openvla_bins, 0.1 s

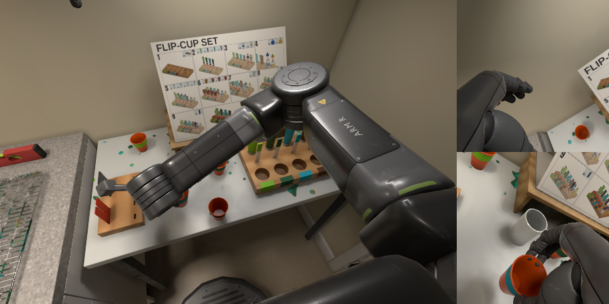R -133 107 562, -1 64 77, 2 -77 64, 45, tips 15 16 124, 24 76 125, 6 75 125, -10 41 58, -22 40 52. L -261 -286 369, 0 64 77, 29 74 -61, 96, tips 15 12 123, 21 -106 124, 4 -106 125, -13 -107 122, -28 -104 102. Base. Head -17 50. Camera 617, 0 -64 -77

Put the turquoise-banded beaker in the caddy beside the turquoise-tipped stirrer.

144 121 130 128 133 134 80 128 128 128 128 128 128 128 128 128 128 129 127 128 128 128 128 128 128 128 128 128 255 128 128 128 128 128 128 128 128 128 128 128 128 128 128 128 128 128 128 128 128
